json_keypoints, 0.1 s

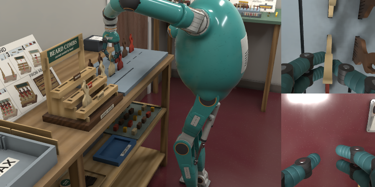R 19 -390 492, 2 -2 -100, 0 100 -2, 21, tips 0 -20 146, 12 18 146, -12 18 146. L 421 269 979, 1 0 -100, 100 -1 1, 2, tips 0 10 145, 12 -9 147, -12 -9 146. Base. Camera -377 1788 1586, 35 -83 -43, -92 -38 -1
{"right": {"points": [16.4, -388.4, 611.7, 19.0, -410.7, 492.0, 19.0, -369.7, 491.4], "thumb": [0.0, -19.6, 145.7], "index": [11.5, 18.4, 146.5], "middle": [-11.5, 18.4, 146.5]}, "left": {"points": [419.3, 268.9, 1099.0, 431.6, 269.0, 979.1, 409.7, 269.3, 978.8], "thumb": [0.0, 9.8, 144.9], "index": [11.5, -9.2, 146.7], "middle": [-11.5, -9.2, 146.0]}, "base": [0.0, 0.0, 0.000]}

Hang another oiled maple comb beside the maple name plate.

{"right": {"points": [16.2, -388.2, 611.7, 18.7, -410.7, 492.0, 18.7, -369.4, 491.4], "index": [11.5, 18.3, 146.4], "middle": [-11.5, 18.3, 146.4]}, "left": {"points": [395.3, 290.8, 1116.9, 407.6, 290.9, 997.2, 387.6, 291.2, 996.8], "thumb": [0.0, -12.2, 132.1], "index": [11.5, 9.2, 138.1], "middle": [-11.5, 6.5, 138.1]}}
